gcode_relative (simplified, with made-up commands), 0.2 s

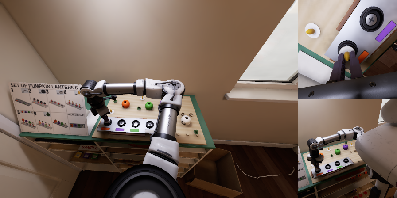R 637 217 951, 1 -1 -100, -76 -65 0, 12. Base. Camera 253 -8 1448, 73 -7 -68, -9 -100 0

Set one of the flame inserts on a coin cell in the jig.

G91 G1 X0.1 Y0.0 Z-9.3 A0.0 B0.0 C0.0 S6.0
